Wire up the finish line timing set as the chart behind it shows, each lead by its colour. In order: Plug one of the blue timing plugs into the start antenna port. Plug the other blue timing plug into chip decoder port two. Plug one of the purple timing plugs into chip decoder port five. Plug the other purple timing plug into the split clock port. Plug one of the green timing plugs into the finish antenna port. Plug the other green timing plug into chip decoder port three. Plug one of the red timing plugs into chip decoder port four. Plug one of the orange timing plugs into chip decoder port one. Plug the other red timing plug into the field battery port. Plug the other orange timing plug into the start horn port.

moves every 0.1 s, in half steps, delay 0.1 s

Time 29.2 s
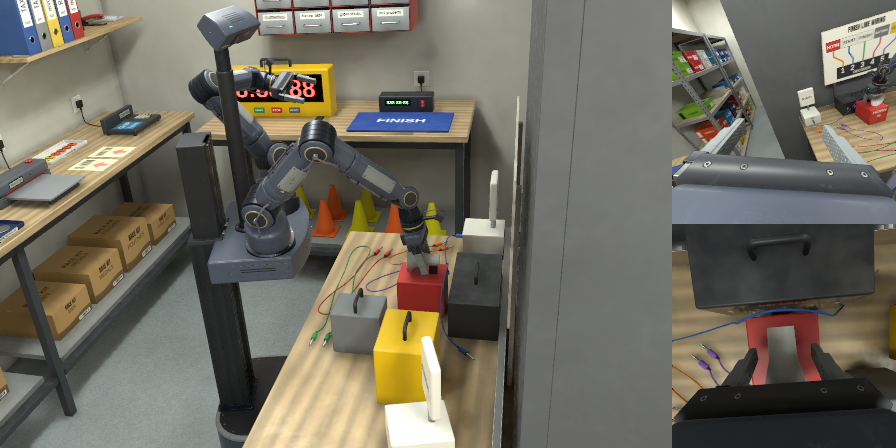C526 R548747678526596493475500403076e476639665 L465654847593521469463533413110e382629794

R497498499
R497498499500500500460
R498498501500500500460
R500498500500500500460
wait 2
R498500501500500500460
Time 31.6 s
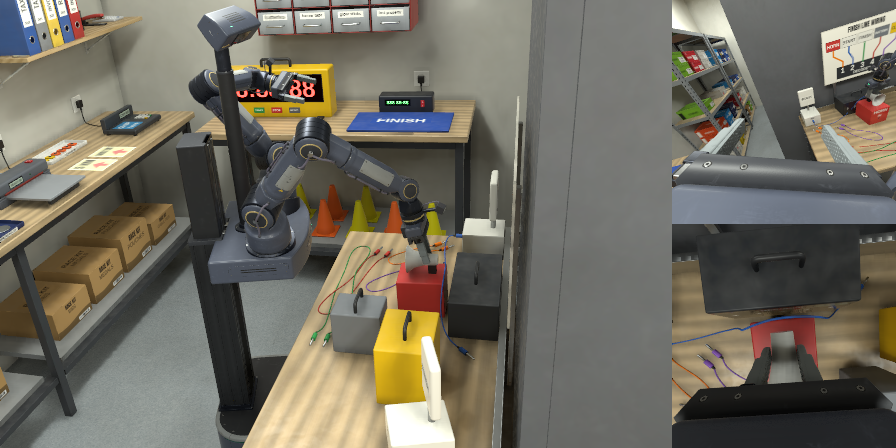C526 R548740677526596493475500403036e472637665 L465654847593521469463533413110e382629794

R491498508501500502500
hold
hold
R493512508501500502520
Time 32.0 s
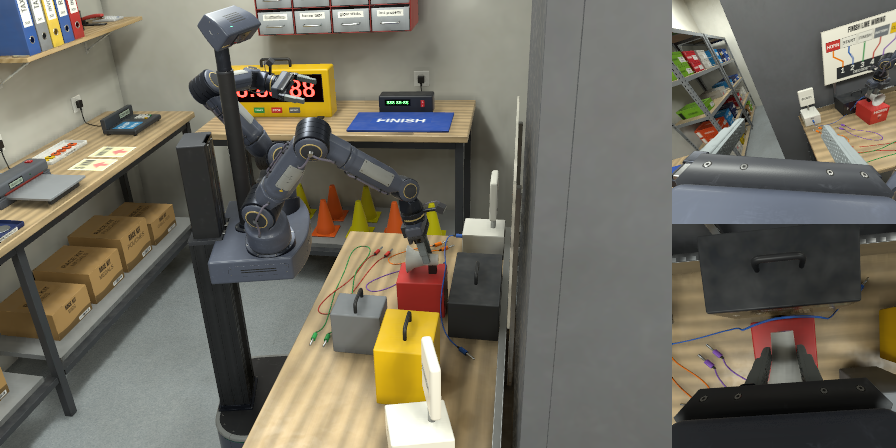C526 R548740677526596493475500403036e472637665 L465654847593521469463533413110e382629794

hold
hold
hold
hold
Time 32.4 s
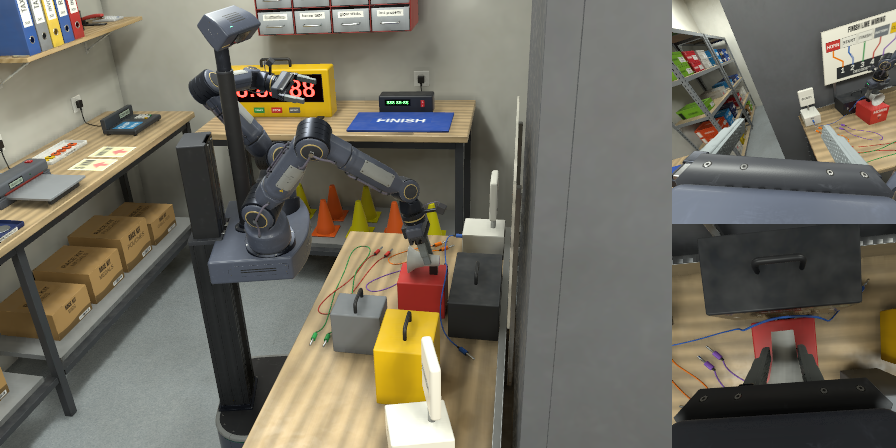C526 R548742678527596493475500403053e473637665 L465654847593521469463533413110e382629794

hold
hold
R497492499
R497478499
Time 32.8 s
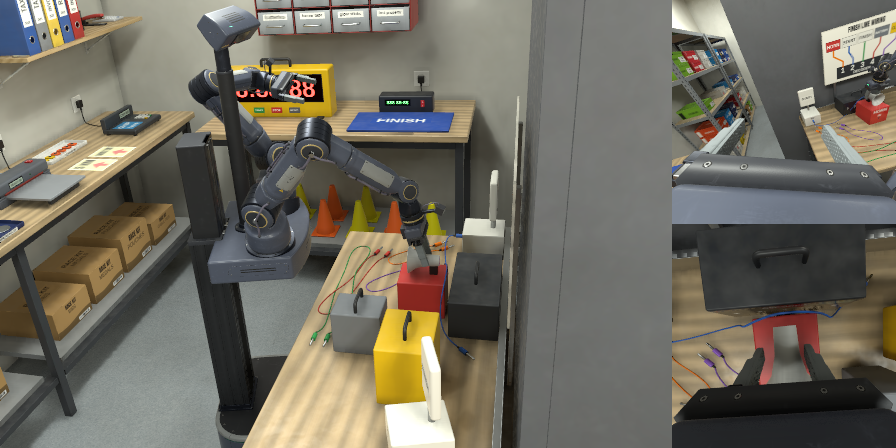C526 R548742678526596493475500403056e473637665 L465654847593521469463533413110e382629794

R497462499
R498458501
R498468501
hold
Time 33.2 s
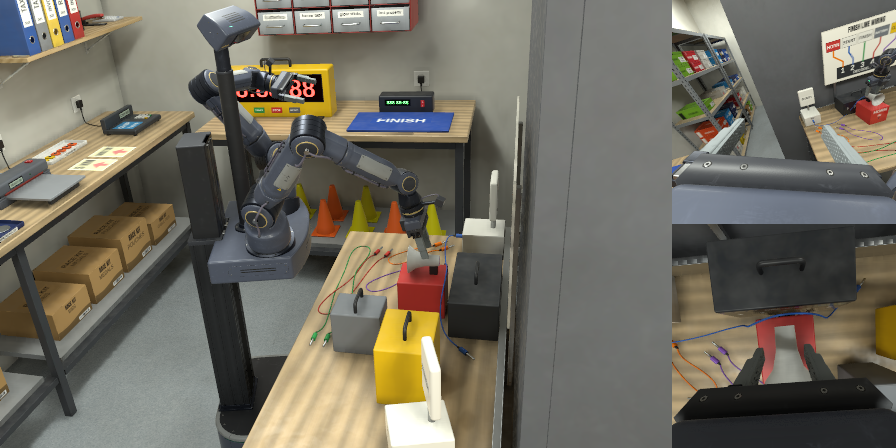C526 R547734678526596493475500403056e469635665 L465654847593521469463533413110e382629794

hold
hold
R498490497498500497476 L506508487502502503460
R498480492497500490500 L517516469504506507460
R496474489496498486500 L529526451506508510460
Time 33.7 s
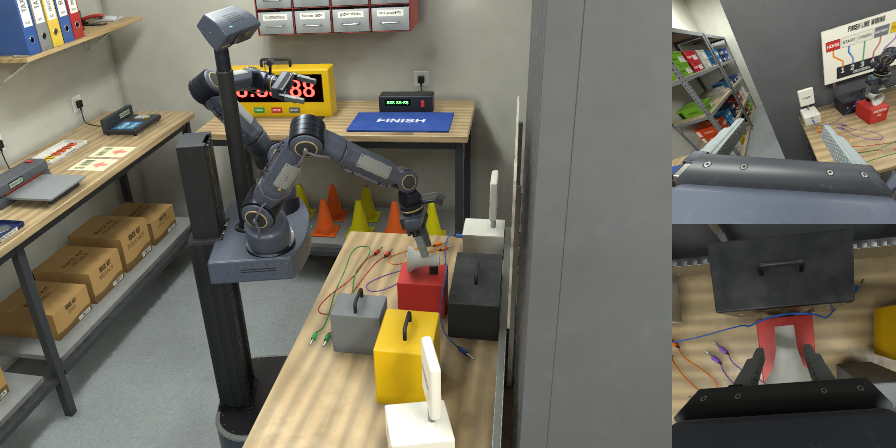C526 R547733677527596493475500403056e467633666 L466655845592523468462534414110e382629793

R492472486496498486500 L537532437507510512500
R493466483496498481500 L544538424510514513500
R494460482495498480500 L550544415511516515460
R493454481493498476500 L552544414510518513460
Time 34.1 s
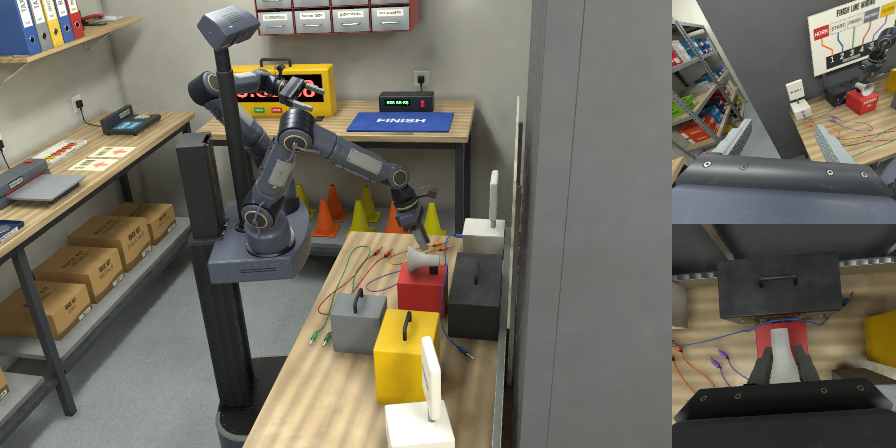C526 R546727674539592491476500403032e459629666 L475663831586533462451535420076e382630789

R491446477493498472500 L553546412510518513460
R489438474493496467500 L553544412510520510460
R487432470493496465500 L552544410509520508460
R487432470493496465500 L551542413507520505500
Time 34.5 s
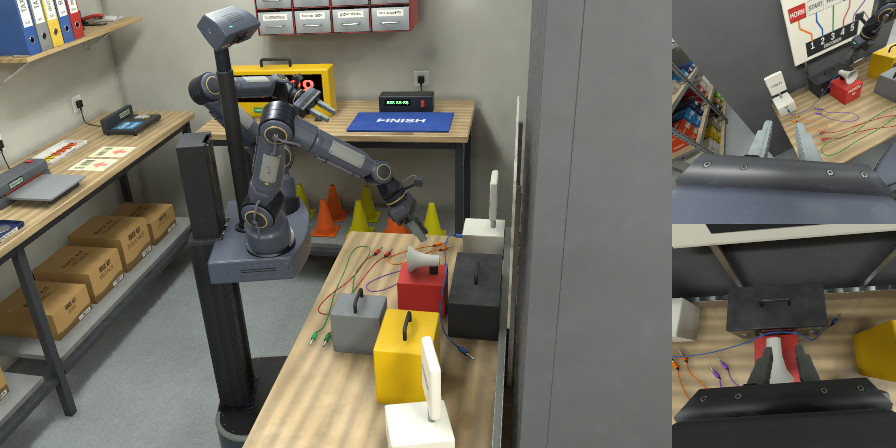C526 R545715669557581487478500402032e445623669 L486672813577543454438535430018e383629792

R488432472492496466500 L553544412507520505500
R490438475492498470500 L554544413507520505500
R491446480494498473500 L554542413506520503500
R491458484496498481500 L554540413505522501500
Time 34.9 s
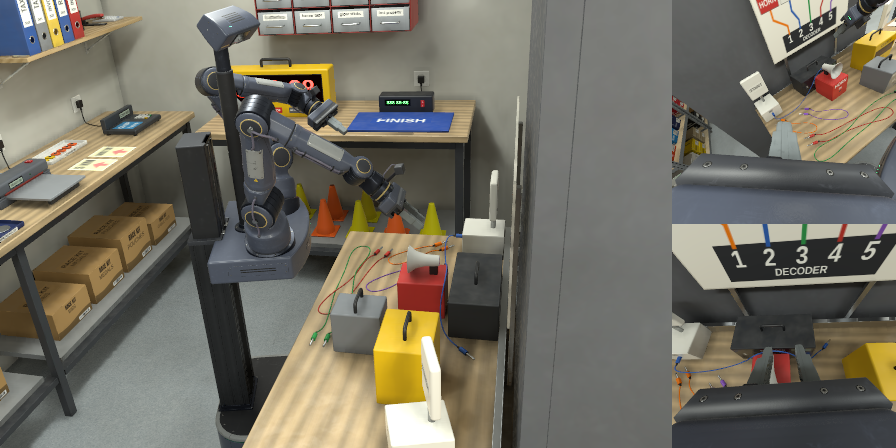C526 R543702663575564485480500402032e433620672 L497682794568549446427536442000e390624804

R493470488497498488500 L555542411504522500500
R497484495499498494500 L555542411504522500500
L555542411503522501500
L555540411502524499500
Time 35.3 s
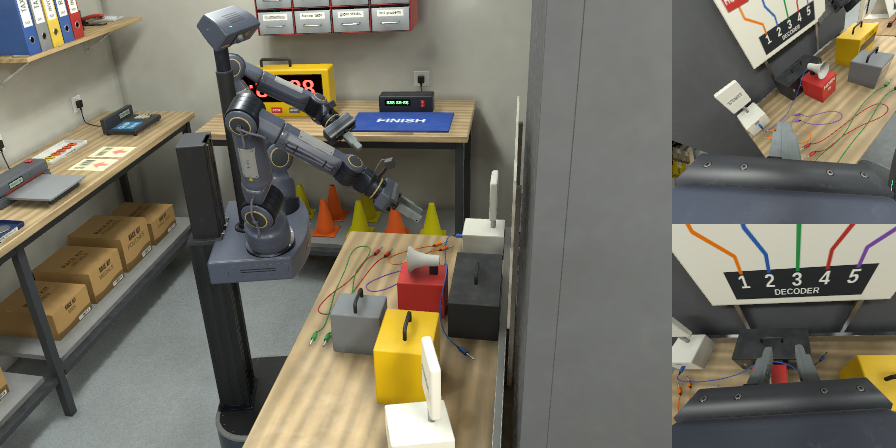C526 R542697661580558485482500402032e429619673 L509691776558552438419538456000e413618824

L556540412502524499500
L555542411502524499500
L553542412501522497500
L553540412501522497500
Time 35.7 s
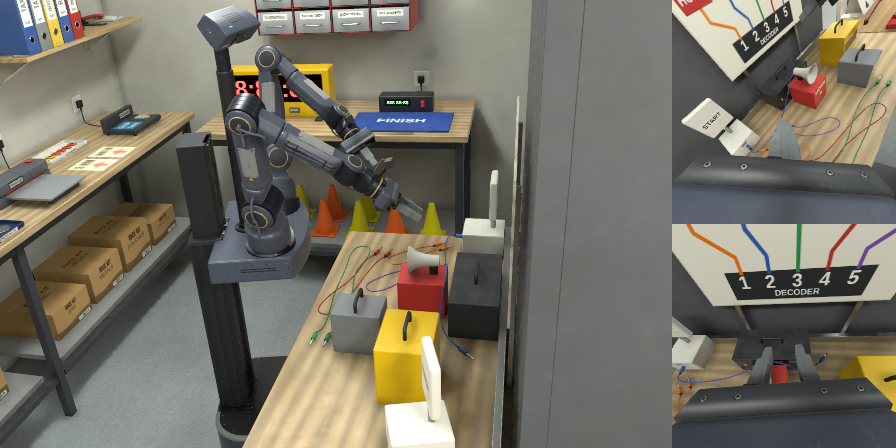C526 R542697661580558485482499402032e429619673 L520700757546553429412538471000e446623836

L553538412501522497500
L555540411501524497500
L553542412501524497500
L553542412499522498500
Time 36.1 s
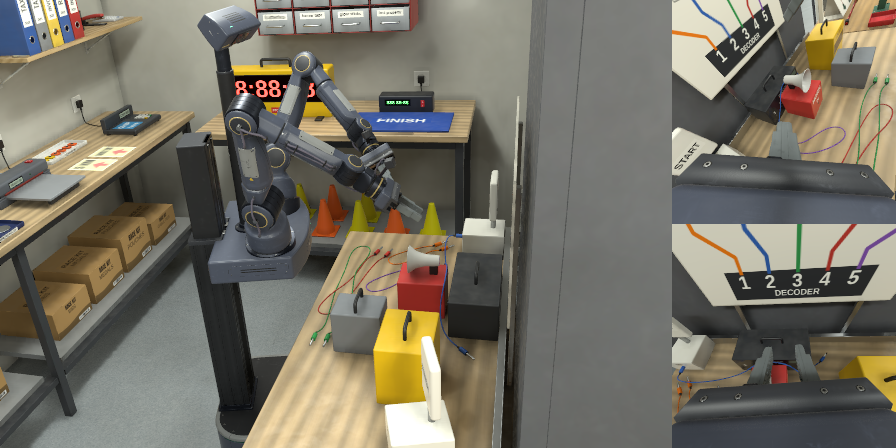C526 R542697661580558485482499402032e429619673 L531709739535553423409540486000e473633832

L553542412499522498500
L553542416501520497500
L553544416501520497500
L552544414499520498500
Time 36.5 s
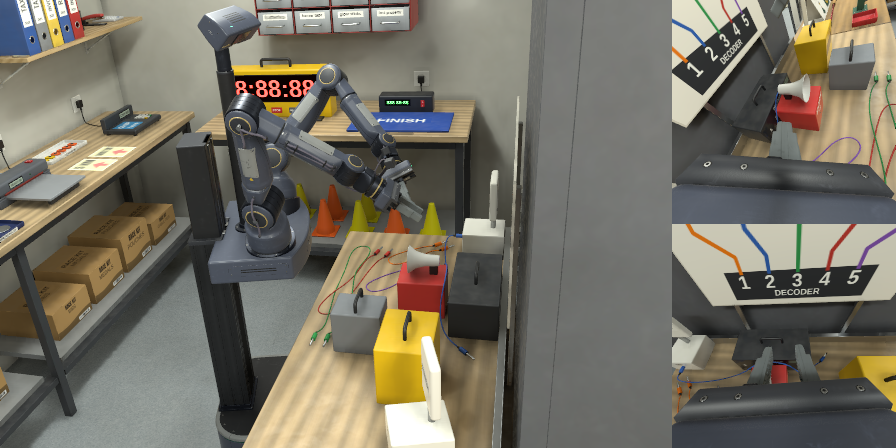C526 R542697661580558485482499402032e429619673 L542718720523553418409541501000e491643816

L550546415499520498500
L551550417501520497500
L548552424501518497500
L542556432501516497500
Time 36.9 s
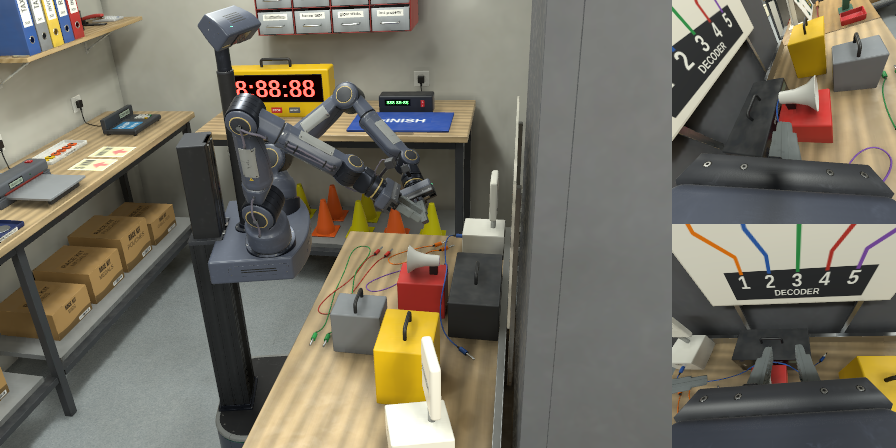C526 R542697661580558485482499402032e429619673 L553728702511552415410541514000e502657797

L533554449499512498500
L520544470499506498500
L509532488499502498500
L502516496
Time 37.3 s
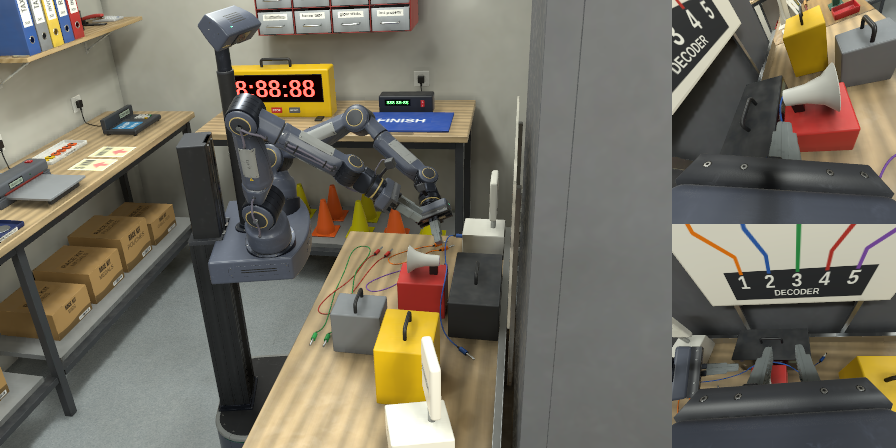C526 R542697661580558485482500402032e429619673 L559738693505552415412542521000e507669788

L498506501500500500500
hold
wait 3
L498496504
R498498504
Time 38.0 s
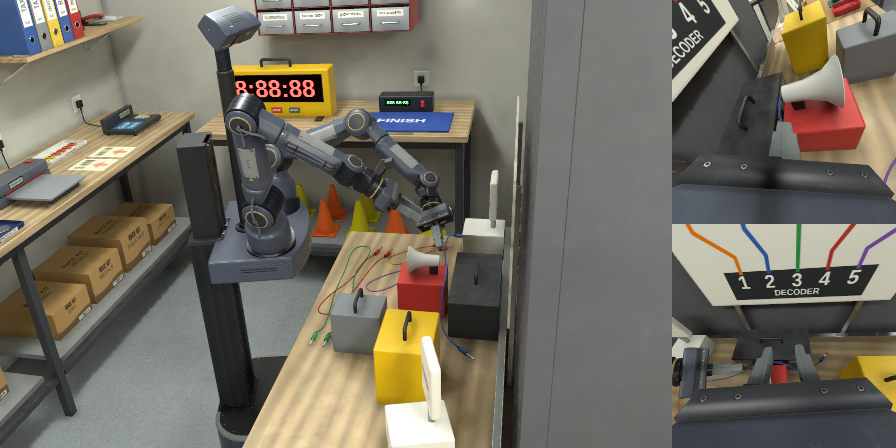C526 R542697661580558485482500402032e429619673 L559740692505552415412542521000e507669788

L498496504
hold
hold
L498514504
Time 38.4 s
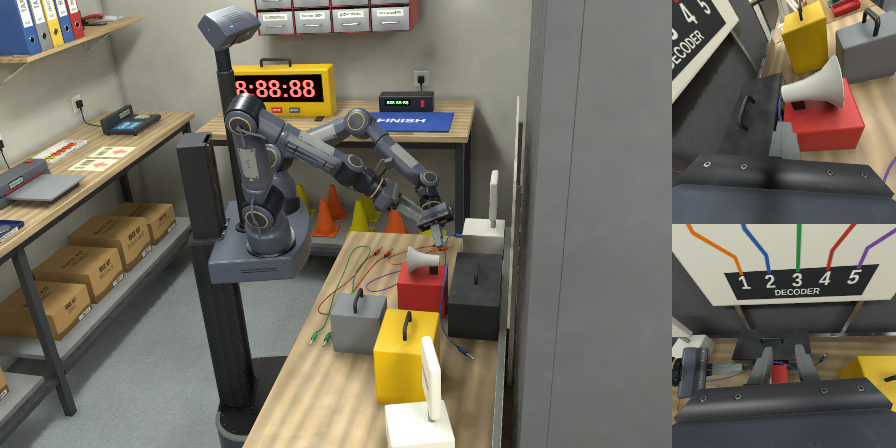C526 R542697661580558485482500402032e429619673 L559740693505552415412542521000e507669788

R497498502 L498532504
L497550502
L498556501
L499562503
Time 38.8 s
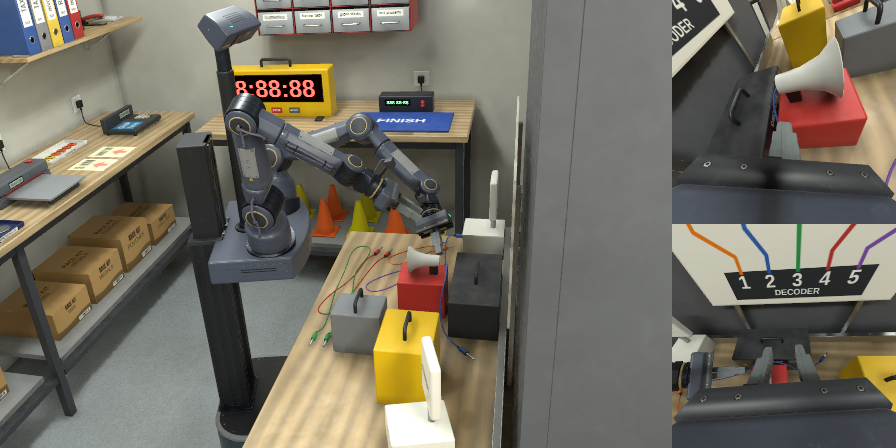C526 R542697661580558485482500402032e429619673 L559749693504552415412542521000e509676788

L498564504
L497562502
L497562502
L498562504
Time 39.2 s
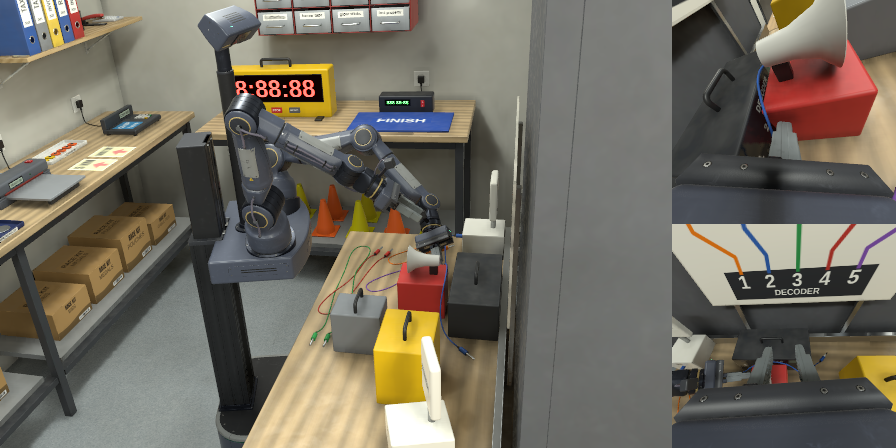C526 R542697661580558485482500402032e429619673 L559763693504552415412542521000e511686787

L499558503
L498548501
L497532499
L496516493
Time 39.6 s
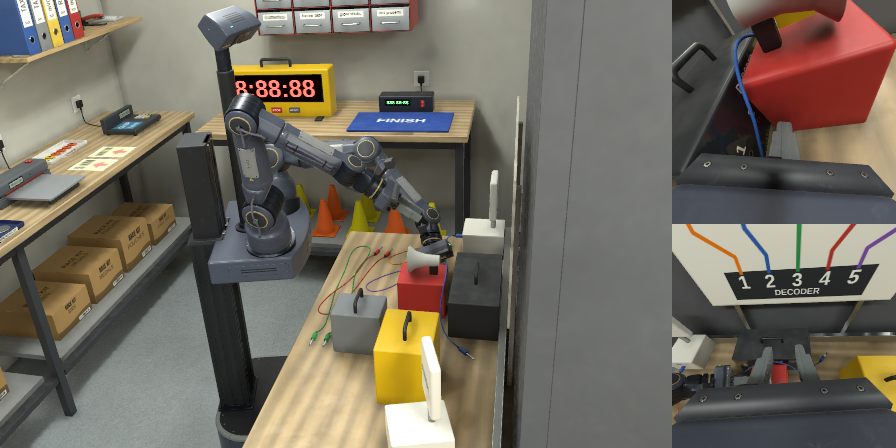C526 R542697661580558485482500402032e429619673 L559773693505552415412542521000e512695786

L494504485
L492498479
L491498477
L486496469
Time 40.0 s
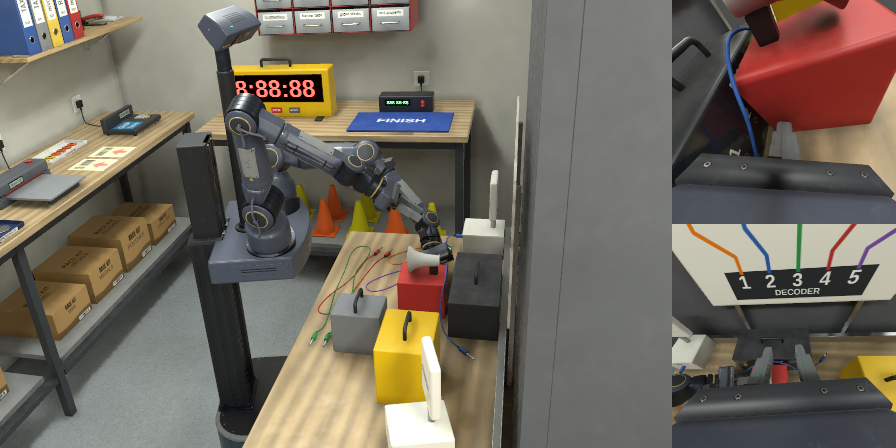C526 R542697662580558485482499402032e429619673 L559774691506553415412542520000e511696784

L482496462
L480498458
L482498462
L483498463
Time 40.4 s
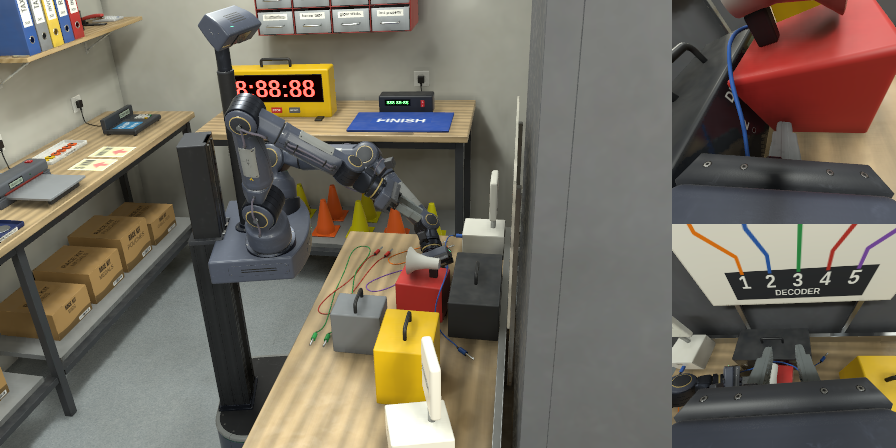C526 R542697661580558485482499402032e429619673 L558774685506553415412542520000e510697780

L483498463
L482498464
L479498464
L476498463
